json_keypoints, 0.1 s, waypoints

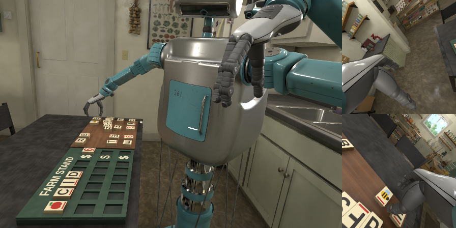R 128 -772 820, 0 1 -100, 90 -43 0, 60, tips 15 9 125, 21 84 125, 4 84 125. L 387 339 1183, 0 0 -100, -100 0 0, 96, tips 15 12 123, 21 -106 124, 4 -106 125. Base. Camera 709 509 1234, -68 -69 -27, -73 68 9
{"right": {"points": [127.4, -773.2, 939.9, 91.9, -755.2, 819.9, 163.8, -789.6, 819.9], "thumb": [15.1, 9.4, 124.5], "index": [20.9, 83.8, 125.3], "middle": [4.3, 84.4, 125.4]}, "left": {"points": [387.1, 339.0, 1302.8, 329.0, 338.9, 1182.8, 445.0, 338.9, 1182.7], "thumb": [15.2, 12.0, 123.1], "index": [21.2, -105.7, 124.2], "middle": [4.1, -106.2, 125.3]}, "base": [0.0, 0.0, 0.000]}

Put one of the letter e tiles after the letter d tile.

{"right": {"points": [103.6, -803.8, 926.9, 71.2, -780.3, 806.9, 136.0, -827.5, 806.9], "thumb": [15.2, 9.4, 124.6], "index": [20.9, 83.6, 125.3], "middle": [4.4, 83.7, 125.4]}, "left": {"points": [387.1, 339.0, 1302.8, 329.2, 338.9, 1182.8, 445.2, 339.0, 1182.8]}, "base": [-0.3, -0.4, 0.000]}
